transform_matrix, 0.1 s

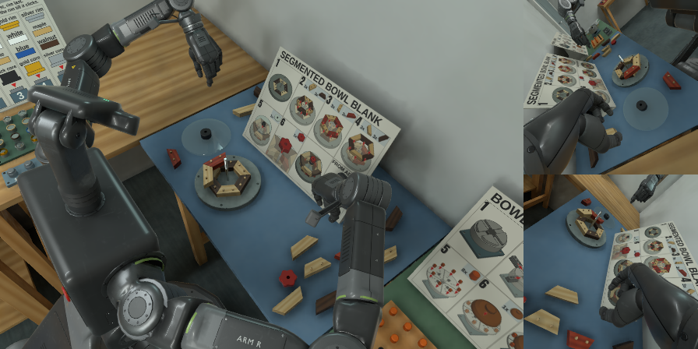R 479 -205 134, 11 -3 -99, 16 99 -1, 21, tips 15 21 124, 15 72 126, 6 43 74, -10 40 66, -21 40 59. L 486 343 165, 0 0 -100, 1 100 0, 22, tips 15 -21 124, 15 -72 125, 6 -44 74, -10 -40 66, -21 -39 60. Base. Camera 59 -531 931, 36 50 -79, 80 -59 -1
right matrix: -0.981 0.163 0.109 0.479 0.160 0.987 -0.032 -0.205 -0.113 -0.014 -0.994 0.134; gripper: 0.021; thumb: 0.015 0.021 0.124; index: 0.015 0.072 0.126; middle: 0.006 0.043 0.074; ring: -0.010 0.040 0.066; little: -0.021 0.040 0.059
left matrix: -1.000 0.007 -0.002 0.486 0.007 1.000 0.005 0.343 0.002 0.005 -1.000 0.165; gripper: 0.022; thumb: 0.015 -0.021 0.124; index: 0.015 -0.072 0.125; middle: 0.006 -0.044 0.074; ring: -0.010 -0.040 0.066; little: -0.021 -0.039 0.060
base: 0.000 0.000 0.000

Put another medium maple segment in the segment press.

right matrix: -0.972 0.181 0.152 0.500 0.176 0.983 -0.047 -0.244 -0.158 -0.019 -0.987 0.124
left matrix: -1.000 0.007 -0.003 0.486 0.007 1.000 0.005 0.343 0.003 0.005 -1.000 0.164; gripper: 0.021; index: 0.016 -0.072 0.125; ring: -0.010 -0.040 0.065; little: -0.021 -0.039 0.059
